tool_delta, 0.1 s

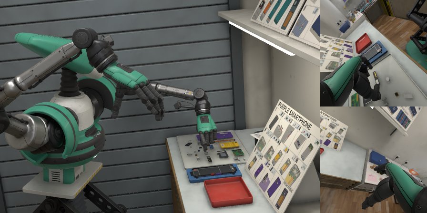R -88 349 1200, 0 100 0, 97 0 -25, 96, tips 15 -12 123, 21 106 124, 4 106 125, -13 107 122, -28 104 102. L 113 744 1967, 0 100 -1, -7 1 100, 34, tips 15 -14 112, 15 -81 114, 6 -43 74, -10 -40 66, -22 -39 59. Base. Camera 1650, -2 27 96, 100 9 0

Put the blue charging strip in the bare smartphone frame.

R500500500 L478555502499500500499t500499497i500500501m500500499r499500500l501500500
